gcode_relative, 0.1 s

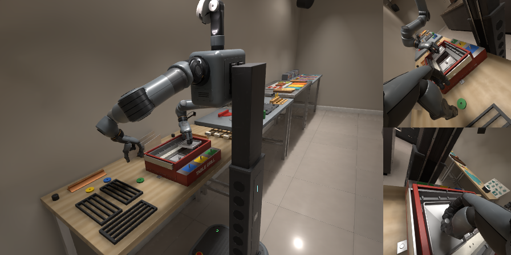R 310 -72 108, -9 0 -100, -70 72 6, 7, tips 17 36 123, 25 61 124, 6 58 125, -14 42 56. L 357 335 169, 0 0 -100, 10 99 1, 54, tips 16 -12 124, 27 -82 125, 6 -82 125, -13 -40 66. Base. Camera -473 939 656, 57 -75 -33, -81 -58 -6

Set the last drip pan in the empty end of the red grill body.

T1 G91 G1 X0.0 Y-0.2 Z-3.7 A0.0 B0.0 C0.0 S0.0
T2 G91 G1 X0.0 Y0.0 Z0.0 A0.0 B0.0 C0.0 S53.6
